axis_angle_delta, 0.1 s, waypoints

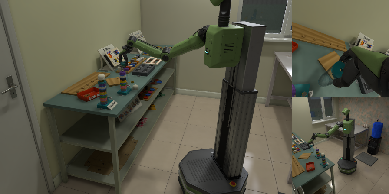R 626 -515 208, 0 0 -100, 55 -84 0, 50, tips 15 12 124, 24 77 125, 6 77 125, -10 41 58. Base. Camera 722 1327 741, -13 -90 -42, -99 16 -2

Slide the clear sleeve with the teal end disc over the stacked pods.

position: 0.3 2.4 6.9; rotation: 0.01 -0.03 1.00 4.4; gripper: 3.6; thumb: 0.1 1.4 -0.2; index: -0.1 -0.7 -0.1; middle: 0.0 -0.8 -0.2; ring: 0.0 0.2 -0.3
base: -0.1 0.0 0.0
